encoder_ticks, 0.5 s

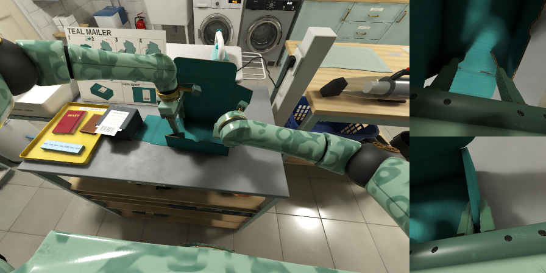R joints 65 19 -85 100 60 -105 118, 510 -44 37, 55 -3 -83, -7 -100 0, 9. L joints 99 29 -113 85 121 -76 -22, 520 147 74, -2 -11 -99, -99 10 1, 65. Torso joints 359. Base. Head 6 53. Camera 130 7 527, 59 7 -80, 11 -99 0
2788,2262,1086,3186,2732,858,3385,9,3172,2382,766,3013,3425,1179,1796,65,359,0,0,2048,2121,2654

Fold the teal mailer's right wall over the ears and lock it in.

2767,2256,1075,3144,2688,924,3345,6,3159,2380,765,3002,3413,1187,1785,66,358,0,0,2048,2121,2654
